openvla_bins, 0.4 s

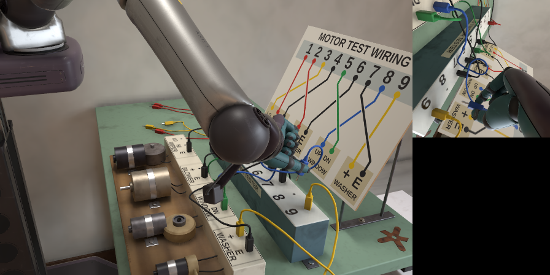R 167 48 660, 79 42 44, -27 -41 87, 2, tips 14 34 125, 16 57 127, 6 44 73, -10 41 65, -21 39 58. Base. Camera 489, 0 -90 -43

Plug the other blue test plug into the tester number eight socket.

129 142 142 128 126 123 0 128 128 128 128 128 128 128 128 128 128 128 128 128 128 128 128 128 128
